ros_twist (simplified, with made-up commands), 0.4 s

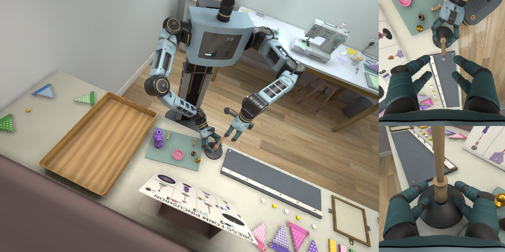R 509 6 44, 79 44 -43, 49 -87 -1, 47, tips 19 -32 131, 19 31 131, -19 32 131, -19 -33 131. L 529 24 266, 1 -1 -100, -75 66 -1, 42, tips 18 29 131, 19 -29 132, -19 -29 131, -19 29 131. Base. Camera 865 -350 937, -49 21 -85, 14 98 16

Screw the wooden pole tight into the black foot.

right_twist: {linear: {x: -0.006, y: -0.006, z: 0.008}, angular: {x: -0.06, y: 0.07, z: 0.21}}
right_gripper: {position: 0.024}
right_thumb: {thumb_x: 0.000, thumb_y: 0.007, thumb_z: 0.001}
right_index: {index_x: 0.000, index_y: 0.006, index_z: 0.003}
right_middle: {middle_x: 0.000, middle_y: 0.003, middle_z: 0.003}
right_ring: {ring_x: 0.000, ring_y: -0.006, ring_z: 0.004}
left_twist: {linear: {x: 0.074, y: 0.054, z: 0.040}, angular: {x: -0.41, y: -0.07, z: 1.69}}
left_gripper: {position: 0.045}
left_thumb: {thumb_x: 0.000, thumb_y: 0.000, thumb_z: 0.000}
left_index: {index_x: 0.000, index_y: 0.000, index_z: 0.000}
left_middle: {middle_x: 0.000, middle_y: 0.000, middle_z: 0.000}
left_ring: {ring_x: 0.000, ring_y: 0.000, ring_z: 0.000}
cmd_vel: {linear: {x: 0.000, y: 0.000}, angular: {z: 0.000}}
